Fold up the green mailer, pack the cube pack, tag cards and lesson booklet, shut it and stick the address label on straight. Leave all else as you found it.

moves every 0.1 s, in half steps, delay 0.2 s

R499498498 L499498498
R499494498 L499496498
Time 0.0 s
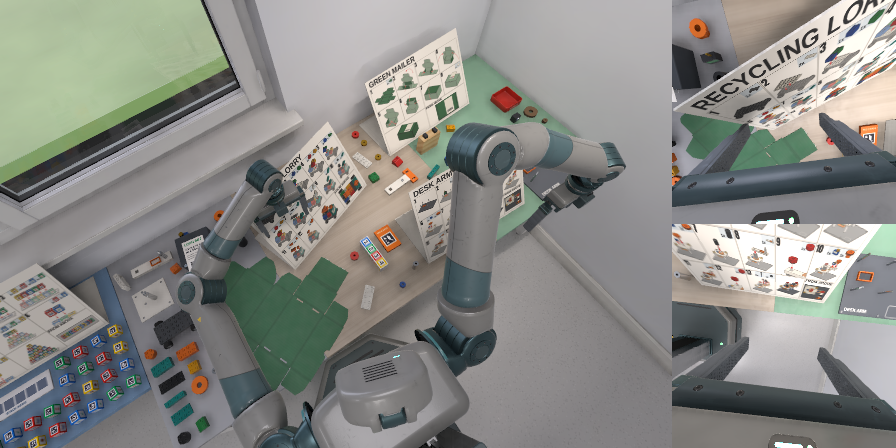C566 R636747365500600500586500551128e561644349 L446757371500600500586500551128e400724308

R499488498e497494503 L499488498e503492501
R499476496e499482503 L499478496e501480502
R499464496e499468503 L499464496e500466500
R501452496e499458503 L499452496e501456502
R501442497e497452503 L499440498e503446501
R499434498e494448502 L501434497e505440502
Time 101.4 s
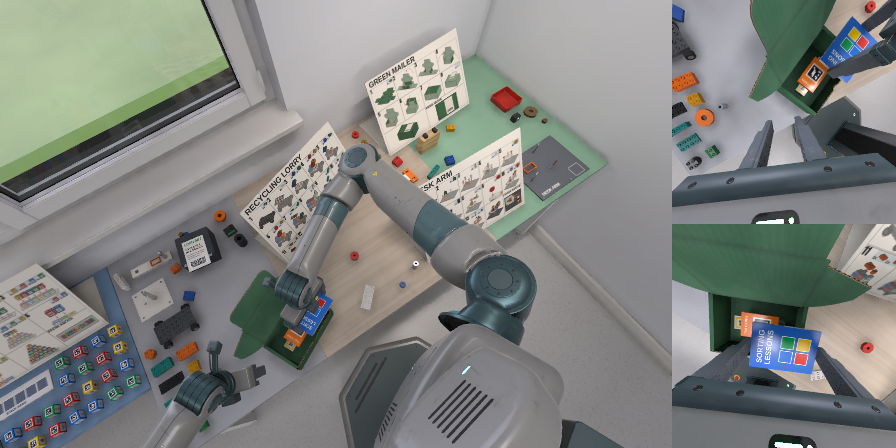C566 R460773301500600501551499586119e503694370 L426760258511598518596485524040e389672167

B502515500
hold
hold
R503498501498500501500
R499498496
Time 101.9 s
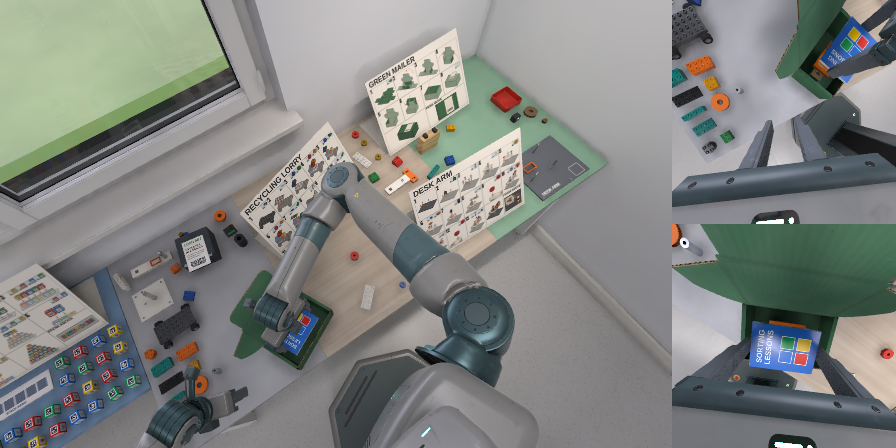C566 R454773294500600500551500586119e498694365 L419760250511598518596485524040e383672161

hold
hold
hold
hold
R498526507
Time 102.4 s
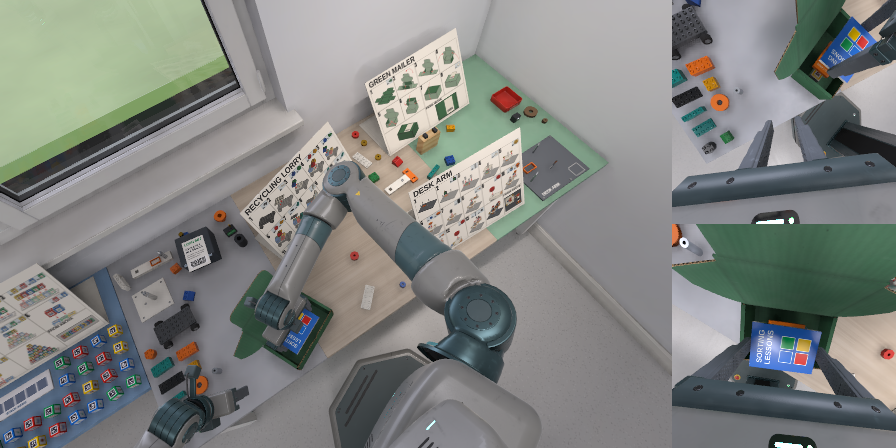C566 R454773293500600500551500586119e498694365 L419760250511598518596485524040e383672161

R493556511
R493582511
R497588510501498502500
R499572504
R503550501
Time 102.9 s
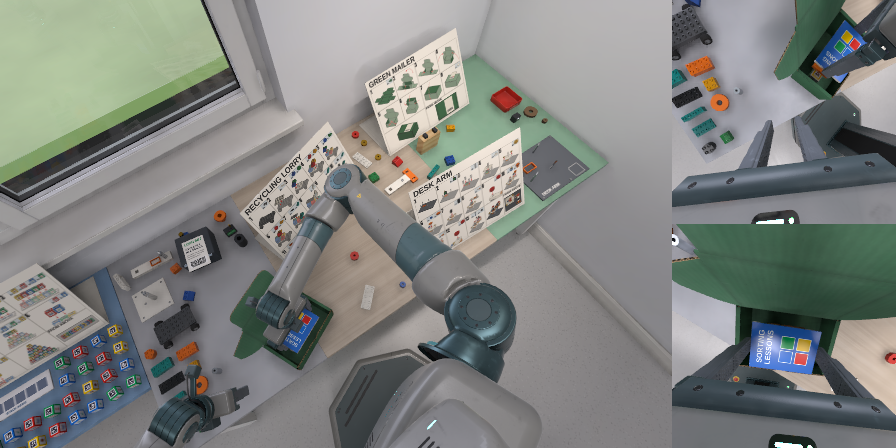C566 R453781295501600500551500586119e499700363 L419760250511598518596485524040e383672161

R502526499
R502512499500500500514
hold
hold
hold
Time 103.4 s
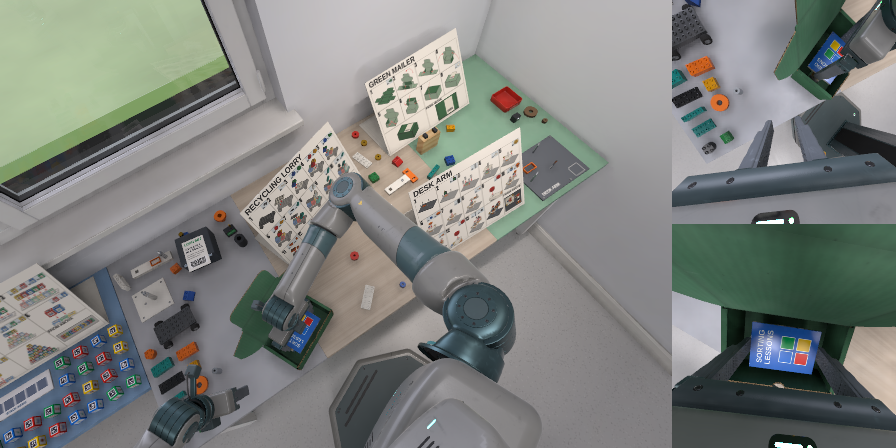C566 R453790295500600500551500586128e501704362 L419760250511598518596485524040e383672161

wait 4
R504498501
hold
hold
R503498501
hold
hold
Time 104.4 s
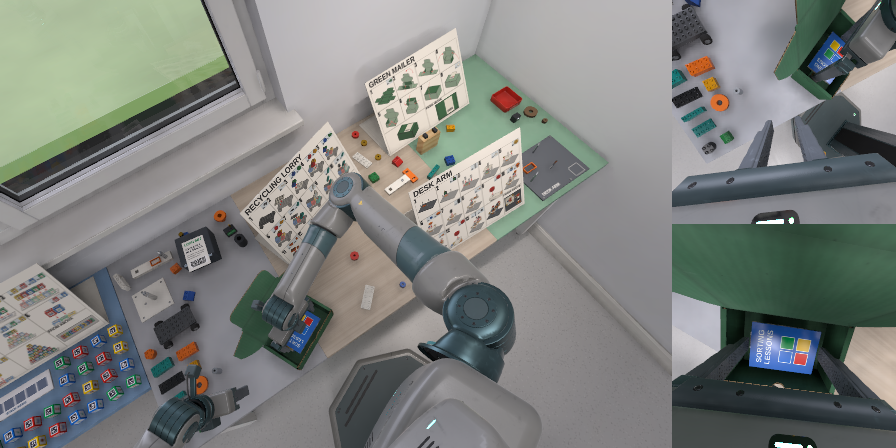C566 R453790295500600500551500586128e501704363 L419760250511598518596485524040e383672161

R502448506499496503497e501464516 L479496524506522492506
R505398515495486504482e510430535 L456496551512544485513
R512362540486460509500 L438494577518564479500
R522360562477432512485 L433496587521570476506
R525370578470416517500e622384585 L438496589521570476500
R524380581469410519484 L441498588520566478507
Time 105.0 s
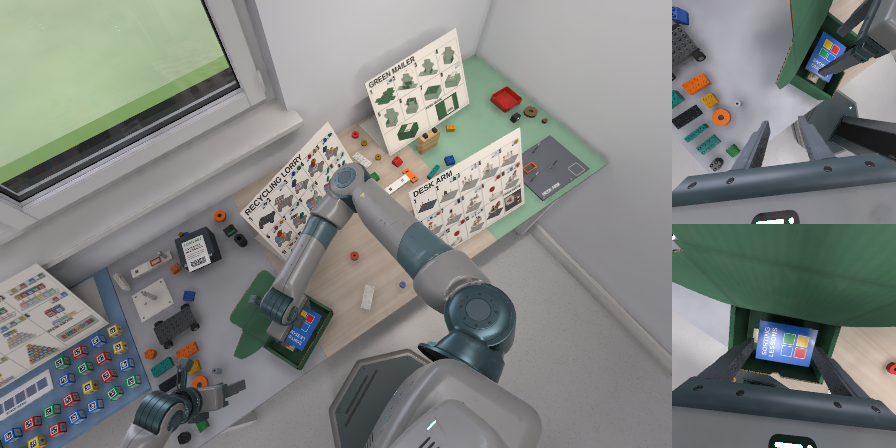C566 R453775298497600496541505591097e507691371 L412760257523595519597476501059e383673165

R516392577469412519500 L448502583518562479500
R508406573470412519500 L450506581519560481500
R498420573470414517484 L455508573517554481500
R484440575470414519500e544502510 L469506551513540487500
R472458579470414519487e516542499
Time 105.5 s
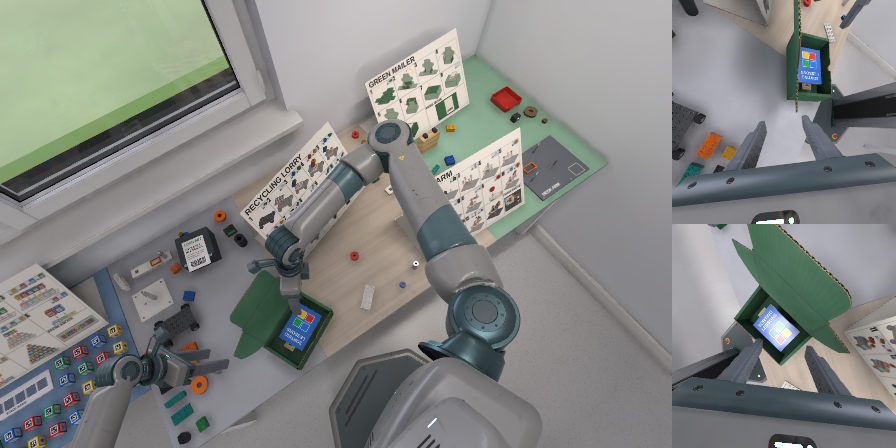C566 R457753314495596473480526595065e530676382 L400760274546587515582464456066e383682184

R455486583470414519500e481582483
R439512587472416518500e442600467
R438528577475428515500e421582462
R456526551484452510500
hold
